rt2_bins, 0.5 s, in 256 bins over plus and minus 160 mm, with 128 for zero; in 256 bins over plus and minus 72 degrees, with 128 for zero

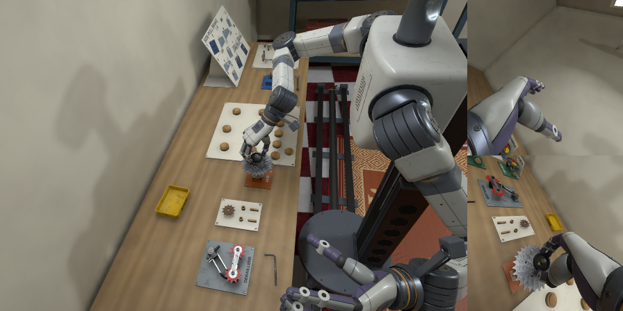R 420 41 125, 2 2 -100, 80 60 3, 38, tips 15 21 124, 24 73 125, 6 73 125, -10 43 56, -22 42 51. L 257 537 448, 95 -30 14, -24 -91 -35, 96, tips 15 12 123, 21 -106 124, 4 -106 125, -13 -107 122, -28 -104 102. Base. Camera 287 715 890, 21 -64 -74, -97 -21 -9

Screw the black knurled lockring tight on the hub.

0 128 128 128 128 128 72 195 129 129 128 127 128 128 129 129 128 128 128 128 128 128 128 128 128 128 128 128 128 0 128 128 128 128 128 128 128 128 128 128 128 128 128 128 128 128 128 128
